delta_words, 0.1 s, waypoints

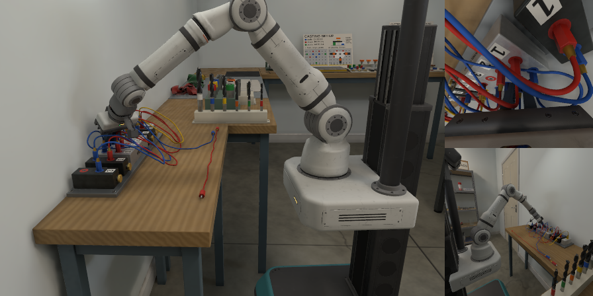R -356 328 1042, -46 76 46, -71 0 -70, 13. Base. Camera 411, -1 33 94, 100 2 0

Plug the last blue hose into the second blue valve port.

R left 1 down 29 away 2 tipnear 2 tipright 2 close 13 B501500500
